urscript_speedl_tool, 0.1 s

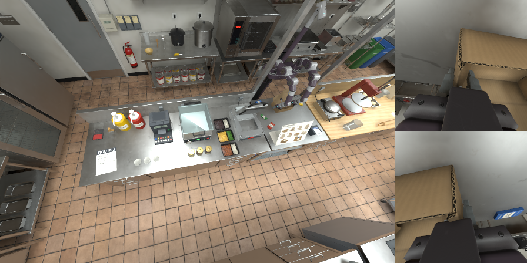R 1218 1512 1160, -15 91 39, -96 -3 -28, 14. L 1442 1492 1219, -16 91 39, -97 -6 -25, 33. Base. Camera 1540, 6 90 44, 100 -6 0

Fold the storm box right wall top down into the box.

speedl(in_tool([0.003, 0.006, 0.001, 0.00, 0.00, 0.00]), a=5) # right
rq_move(255) # right
speedl(in_tool([-0.005, -0.045, 0.015, 0.24, -0.16, -0.15]), a=5) # left
rq_move(191) # left
set_base([0.000, 0.000, 0.00])
